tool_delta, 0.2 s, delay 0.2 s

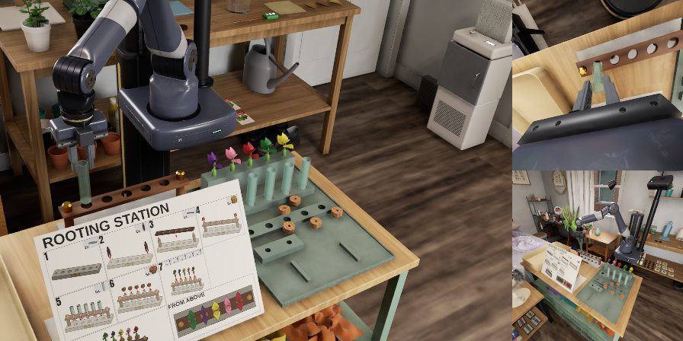R -321 810 1124, -1 100 1, 84 0 54, 24. Base. Camera 1019, 5 58 82, 100 -8 0

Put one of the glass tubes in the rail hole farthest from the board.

R501501520500500500476
